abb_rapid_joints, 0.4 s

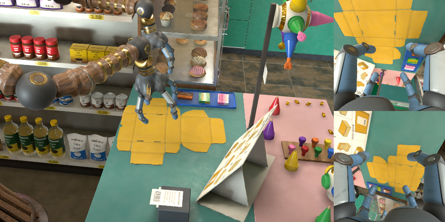R joints 17 67 -82 75 57 -76 -77, 832 37 272, 27 12 -96, -69 72 -10, 142, tips 0 -83 179, 78 0 179, 0 78 179, -78 0 179. L joints 56 66 -85 82 66 -74 -21, 819 380 263, 27 -14 -95, -66 69 -29, 119, tips 0 75 179, 64 0 179, 0 -64 179, -64 0 179. Torso joints 522. Base. Camera 868 -1265 1140, -1 83 -56, 100 3 3
T_ROB_R: MoveAbsJ [17.1,67.4,-82.2,75.3,56.8,-76.5,-77.3], vmax, fine, tool0;
T_ROB_R: g_MoveTo 141.6;
T_ROB_R: Set_thumb [0.0,-83.2,179.3];
T_ROB_R: Set_index [78.1,0.0,179.3];
T_ROB_R: Set_middle [0.0,78.1,179.3];
T_ROB_R: Set_ring [-78.0,0.0,179.3];
T_ROB_L: MoveAbsJ [55.7,66.2,-84.7,82.2,66.1,-73.8,-20.7], vmax, fine, tool0;
T_ROB_L: g_MoveTo 119.5;
T_ROB_L: Set_thumb [0.0,74.7,179.2];
T_ROB_L: Set_index [64.4,0.0,179.1];
T_ROB_L: Set_middle [0.0,-64.4,179.1];
T_ROB_L: Set_ring [-64.4,0.0,179.1];
Set_torso [521.8];
Set_base [0.0,0.0,0.0];

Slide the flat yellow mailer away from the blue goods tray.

T_ROB_R: MoveAbsJ [2.8,70.0,-77.7,52.5,56.8,-65.7,-84.3], vmax, fine, tool0;
T_ROB_R: g_MoveTo 140.6;
T_ROB_R: Set_thumb [0.0,-80.1,179.2];
T_ROB_R: Set_index [80.4,0.0,179.2];
T_ROB_R: Set_middle [0.0,80.4,179.2];
T_ROB_R: Set_ring [-80.3,0.0,179.2];
T_ROB_L: MoveAbsJ [49.4,66.9,-79.0,63.9,70.3,-66.1,-34.3], vmax, fine, tool0;
T_ROB_L: g_MoveTo 92.4;
T_ROB_L: Set_thumb [0.0,56.7,179.2];
T_ROB_L: Set_index [52.5,0.0,179.2];
T_ROB_L: Set_middle [0.0,-52.4,179.2];
T_ROB_L: Set_ring [-52.4,0.0,179.2];
Set_base [0.0,-0.1,0.0];
